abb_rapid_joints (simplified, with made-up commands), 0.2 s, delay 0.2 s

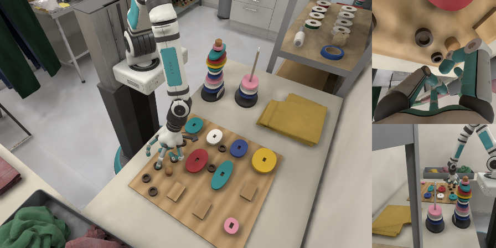R joints 27 26 133 -55 28 132, 360 -264 61, -12 -37 -92, -29 -87 39, 83, tips 0 28 100, 26 -8 108, 35 48 150, -36 49 150, -26 -8 108. Torso joints 690. Base. Camera 719 -626 842, -37 54 -76, 83 56 0
MoveAbsJ [27.4,26.3,132.9,-55.2,28.0,131.8], v10, fine, tool0;
g_MoveTo 82.7;
Set_thumb [0.0,27.9,100.2];
Set_index [25.9,-8.1,108.2];
Set_middle [35.2,48.1,149.6];
Set_ring [-35.6,48.8,149.8];
Set_little [-25.9,-8.5,108.2];
Set_torso [690.2];
Set_base [0.0,0.0,0.0];

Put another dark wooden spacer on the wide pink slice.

MoveAbsJ [27.4,30.7,131.9,-60.9,26.2,138.2], v150, fine, tool0;
g_MoveTo 72.3;
Set_thumb [0.0,28.2,99.4];
Set_index [25.4,-8.0,109.0];
Set_middle [31.0,42.5,147.2];
Set_ring [-30.8,41.9,147.1];
Set_little [-25.2,-8.0,108.7];
Set_base [0.1,-0.1,0.0];
